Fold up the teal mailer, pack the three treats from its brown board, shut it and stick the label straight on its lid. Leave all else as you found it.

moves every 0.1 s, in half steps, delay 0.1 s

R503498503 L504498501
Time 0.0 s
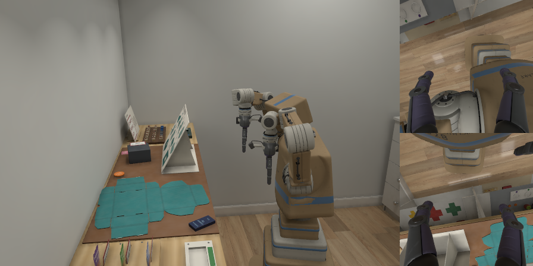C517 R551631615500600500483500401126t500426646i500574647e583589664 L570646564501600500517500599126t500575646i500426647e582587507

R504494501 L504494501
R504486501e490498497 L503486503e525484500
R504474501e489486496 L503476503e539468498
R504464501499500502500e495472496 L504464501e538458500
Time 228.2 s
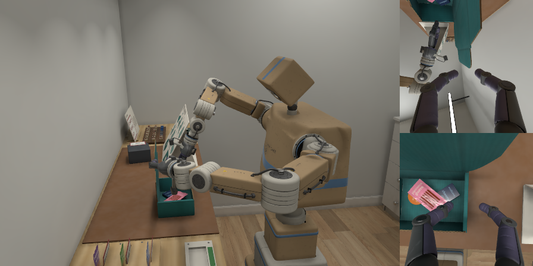C517 R471648577458591495490500599050t500466647i500533647e517566628 L465608514461517590408495461032t500525647i500476646e548594430

R504516502 L485504533500498498500
R502520504t500506500i500495500 L482504538500500498500
R504520504t500506500i500495500 L484504539502500498500
R506520503t500506500i500495500 L484504539502498496500
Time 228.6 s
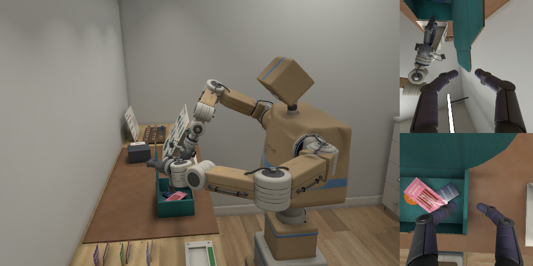C517 R471652577458591495490500599039t500473647i500528647e516568628 L461609520461517590408497461032t500525647i500476646e545595433

R504520500t500506500i500495500e497506490 L484504537
R504520500t500506500i500495500e495510489 L484502537500498498500
R504518502t500506500i500495500 L485502535500498498500
R504510502500500500500t500506500i500495500 L492502523500500498500
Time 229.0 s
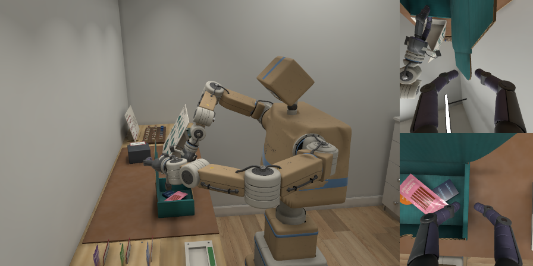C517 R472657577458591495490500599025t500481647i500522647e515570627 L457611528460517590409499460032t500525647i500476646e539596438

Rt500506500i500495500
Rt500506500i500495500 L504496502
Ri500495500
R502498502t500501499i500495500
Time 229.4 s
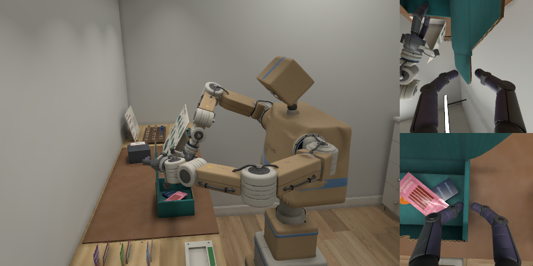C517 R472658577458591496490500599012t500487647i500516647e514571627 L456611530460517590408500460032t500525647i500476646e538596441

Ri500494500
R502498504i500494500
Ri500494500
Rt500507497i500492496
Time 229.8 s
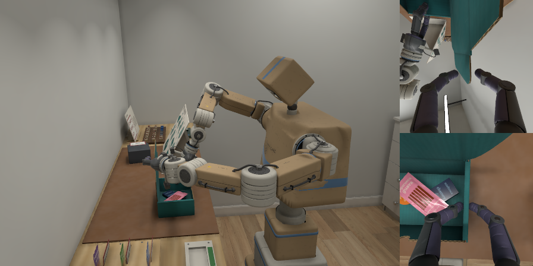C517 R472658577458591496490500599008t500487646i500511647e514571627 L456611530460518590408500460032t500525647i500476646e538596441

R500498502t500518491i500478487
Rt500527485i500466477
Rt500528484i500464475
R504496502 Lt500494499i500504500
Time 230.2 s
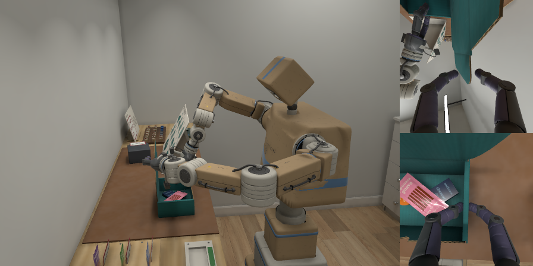C517 R471658577458591496490500599003t500489645i500509646e514571627 L456611530460518590408500460032t500525647i500476646e538596441

hold
Lt500494500
Lt500495500i500504500
Lt500496500i500504500
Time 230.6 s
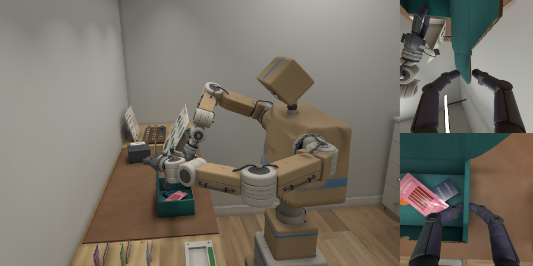C517 R471658577458591496490500599003t500490645i500509646e514571627 L456611530460518590408500460021t500518646i500480646e538596441

Lt500495500i500504500
Lt500495500i500504500
Lt500495500i500504500
Lt500495500i500504500
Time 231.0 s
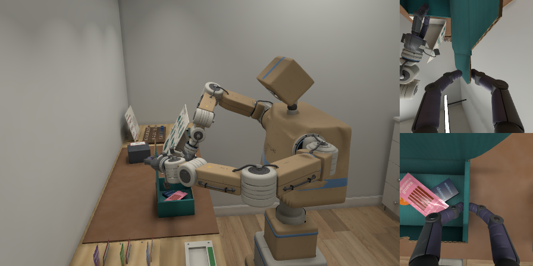C517 R471658577458591496490500599003t500490645i500509646e514571627 L456611530460518590408500460010t500512646i500485646e538596441

Lt500495500i500504500
Lt500495500i500504500
Li500504500
Lt500499500i500501500
Lt500489494i500516492
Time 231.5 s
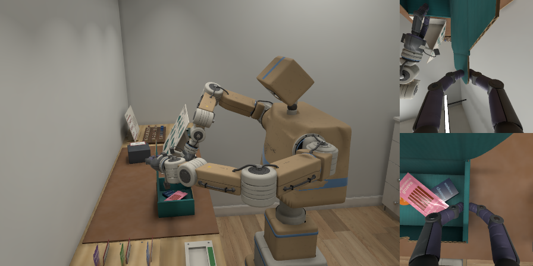C517 R471658578458591496490500599003t500490645i500509646e514571627 L456611530460518590408500460001t500507647i500489647e538596441

Lt500479487i500529482
Lt500473482i500537474
Lt500475483i500536476
hold
Lt500475484
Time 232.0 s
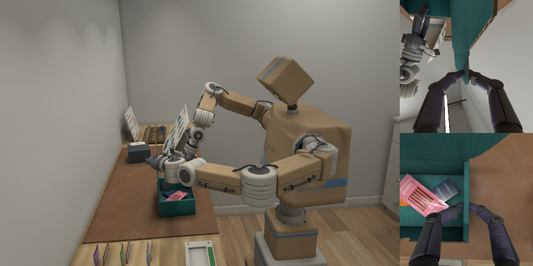C517 R471658578458591496490500599003t500490645i500509646e514571627 L456611530461518590408500460000t500504645i500491645e538596441

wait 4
R504496500
hold
hold
hold
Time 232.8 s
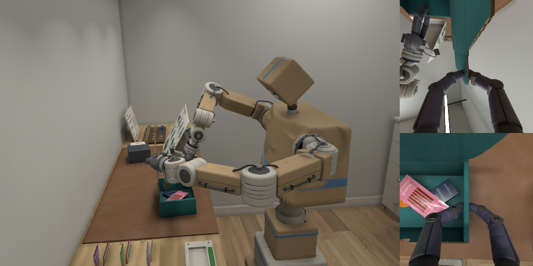C517 R471658577458591496490500599003t500490645i500509646e514571627 L456611530461518590408500460000t500504645i500491645e538596441

R502498500 L514500503492502519500
R502500502 L526502504482506538500
R504500502 L530506505479508546500
L526510504479508546500
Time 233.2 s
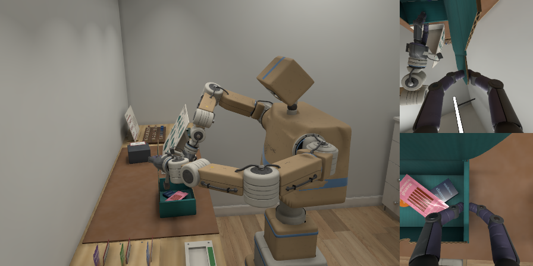C517 R471658577458591496490500599003t500490645i500509646e514571627 L460611530460517590409480464000t500504645i500491645e539596439

L522516504477508546500e505492494
L516520502478508544500
L512524501476508544500
L510528501476508544500
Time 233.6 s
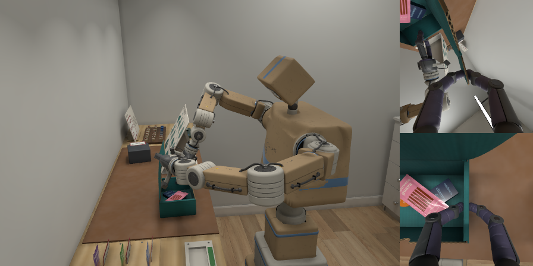C517 R472658577458591496490500599003t500490645i500509646e514571627 L464612531460516590423440477000t500505645i500492645e541594437

L508530501476508544500
L506534501476508544500
L504532500476508544500
L504528500475508546500
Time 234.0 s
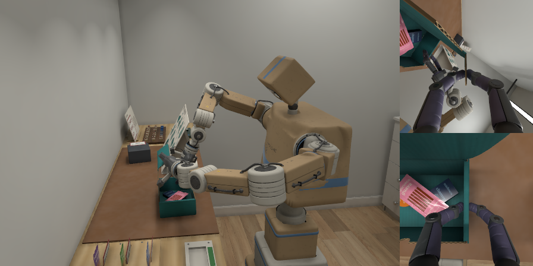C517 R472658577458591496490500599003t500490645i500509646e514571627 L466616531461516590447415492000t500505645i500492645e541594436

L504524500475508546500
L504524500475508546500
L502524500478508544500e491496509
L500522500478508544500
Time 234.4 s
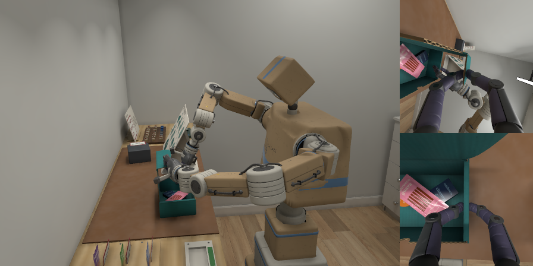C517 R472658577458591496490500599003t500490645i500509646e514571627 L466620531461516590481402509000t500505645i500492645e541593437

L498522498478506544500i500536475
L496520498477508546500
L494520497477508546500
L494520497477508546500
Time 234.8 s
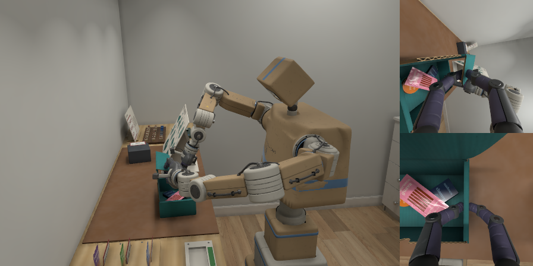C517 R472658577458591496490500599003t500490645i500509646e514572627 L465623531461516590512403523000t500505645i500492646e540593438

L492520497478508544500
L490518497478506542500
L494514497486504525500t500476485i500536473
hold
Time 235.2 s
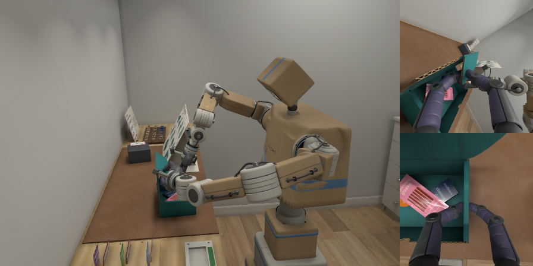C517 R472658577458591496490500599003t500490645i500509646e514572627 L463626531460516590543416534000t500504644i500491646e538594440

hold
hold
L502498502500500500500
hold
Lt500477486i500537472
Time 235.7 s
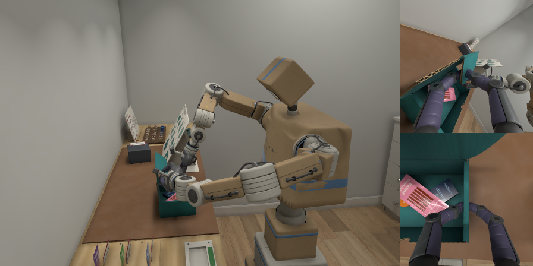C517 R472658577458591496490500599003t500490645i500509646e514572627 L463626531461515591545417534000t500504644i500491646e538594440

L502500500
L502496502500500500500
L502498502
hold
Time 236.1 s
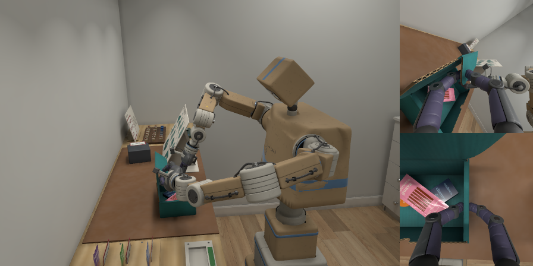C517 R472658577458591496490500599003t500490645i500509646e514572627 L463626531461515591545417533000t500504644i500491646e538594440

hold
L502500502
Rt500514494i500480490 Lt500489494i500521488
R502496502t500499500i500499500 Lt500501500i500499500
Rt500498500i500502500 L506496497501498488500t500503500i500497500
R502494502t500496500i500503500 L514490483507494469500t500504500i500496500
R502478500t500490500i500511500 L517480467510492463500t500511500i500490500
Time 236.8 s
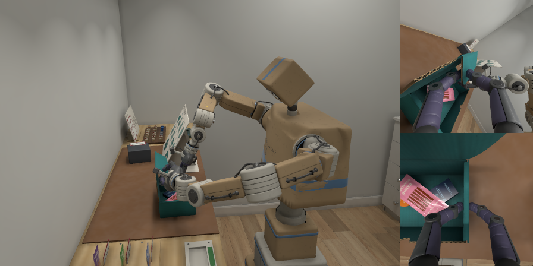C517 R472658577458591496490500599008t500487646i500511646e514571627 L464625530461516590539414533003t500509645i500489646e540593438

R502452500t500488500i500512500 L515472451503492468500t500511500i500492500
R502444504494510497500t500493500i500509500 L514468441494496475500t500511500
R501452512482526494500 L512466435488498481500i500497500
R496464522473540491500 L505476444480500496500t500501500
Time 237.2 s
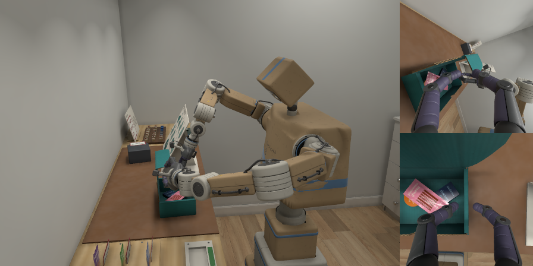C517 R471649578459591495495504600030t500476646i500522646e517567630 L467620518461525588517407534024t500522645i500481646e548586432

R494470525465550491500 L501492464468506519500t500498501
R493474527463556486500 L500506480458512536500
R493474527463556484500 L499512488451516546500t500498500e499468512
R493472527466556483500 L499512492451520548500e495480512
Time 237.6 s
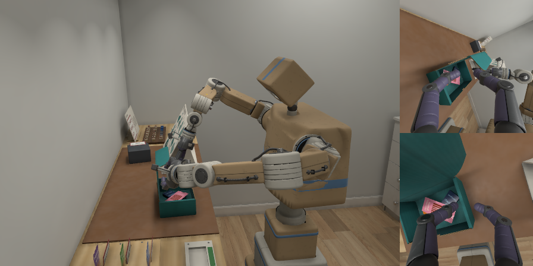C517 R470644582462592487528524593030t500476646i500523646e517567639 L467619511460537584529419551025t500522646i500480646e550580431

R491472527467556483500 L499510492452522544500e492478515
R490472525468556481500 L499510494450522541500
R490472525466556479500 L498510496450524541500
R486470525468556477500 L496510496450528539500
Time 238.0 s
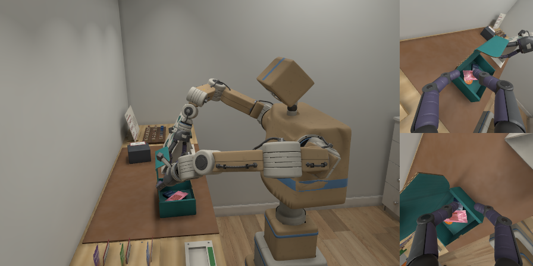C517 R468638587467592479566538564030t500476646i500523646e519569648 L466623508457552574561456566024t500520646i500480646e550574434

R484470523470554477500 L495510493450530537500
R482468516470554475500e504494504 L497506494461524528500
R481468512472554473500e504488496 L500500498481512512500
R475466508472554473500e498490484
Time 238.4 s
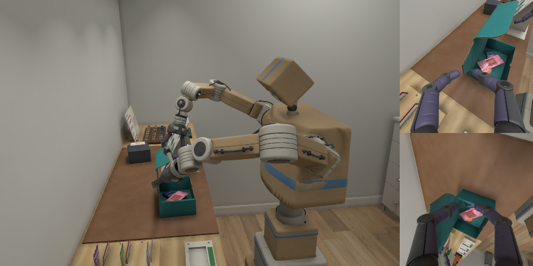C517 R464632591473591469592534521030t500476646i500523646e520570652 L464626507455563563580498560024t500520646i500480646e549567439

R472468499473556471500e491494471
R467468491475554469500e488490453
R464468480477552470500e484490432
R472474481482538478500e486494438 L504498500
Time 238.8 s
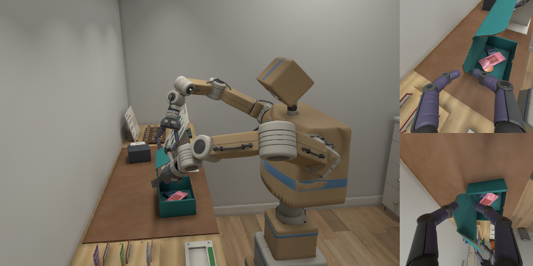C517 R458625591479589461596512476030t500476646i500523646e519568647 L464626507455564562581500558024t500520646i500480646e548566440

R489486489491518489500e493498465
hold
hold
hold
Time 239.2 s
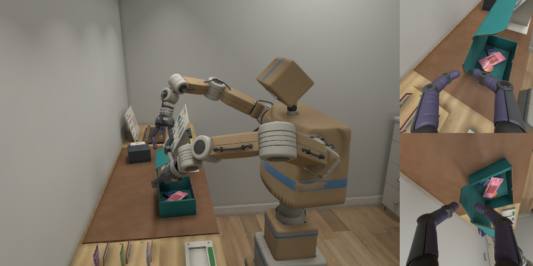C517 R453622588481588457591499459030t500476646i500523646e518567640 L464626506455564562581500559024t500520646i500480646e548566440

hold
hold
R504502502
hold
hold
